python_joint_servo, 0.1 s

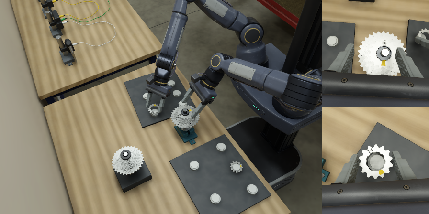R joints 23 46 25 100 116 -14 14, 586 -172 63, 49 30 -82, 51 -86 -1, 57. L joints 6 45 57 110 87 -68 91, 496 9 208, 61 -2 -79, -3 -100 0, 72. Torso joints 535. Base. Camera 844 630 1123, -21 -58 -78, -90 44 -8
right.servo_j([0.409, 0.803, 0.432, 1.752, 2.019, -0.248, 0.243])
right.gripper.move(0.057)
left.servo_j([0.100, 0.788, 0.997, 1.925, 1.516, -1.189, 1.586])
left.gripper.move(0.072)
torso.move(0.535)
base.move(0.000, 0.000, 0.000)

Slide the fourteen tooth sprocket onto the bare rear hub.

right.servo_j([0.207, 0.680, 0.280, 1.814, 1.998, -0.247, 0.522])
right.gripper.move(0.048)
left.servo_j([0.290, 0.689, 1.075, 2.058, 1.531, -1.089, 1.513])
left.gripper.move(0.067)
